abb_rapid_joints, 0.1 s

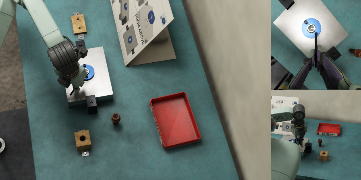R joints -60 115 61 126 60 101 -120, 559 -49 104, 10 11 -99, 73 -68 0, 4. Torso joints 520. Base. Camera 552 -738 1443, 13 42 -90, 98 -21 4
MoveAbsJ [-59.9,115.4,61.0,125.7,60.2,100.6,-120.4], vmax, fine, tool0;
g_MoveTo 3.8;
Set_torso [519.7];
Set_base [0.0,0.0,0.0];

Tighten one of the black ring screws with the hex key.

MoveAbsJ [-60.5,112.5,60.4,123.4,57.9,101.5,-116.2], vmax, fine, tool0;
g_MoveTo 0.0;
